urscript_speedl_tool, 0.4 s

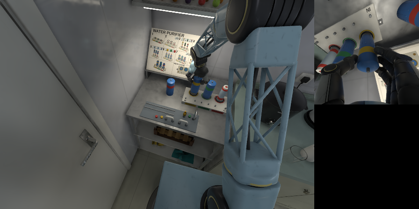R 280 695 719, 21 94 25, -71 -3 70, 51, tips 0 -35 176, 30 28 177, 0 39 179, -30 28 177. Base. Camera 1674, 0 81 59, 100 0 0

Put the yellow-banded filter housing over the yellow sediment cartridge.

speedl(in_tool([0.002, 0.002, 0.010, 0.00, 0.05, 0.00]), a=5)
rq_move(194)
set_thumb([0.000, -0.002, 0.000])
set_index([0.000, 0.000, 0.000])
set_middle([0.000, 0.000, 0.000])
set_ring([0.000, 0.000, 0.000])
set_base([0.000, 0.000, 0.000])
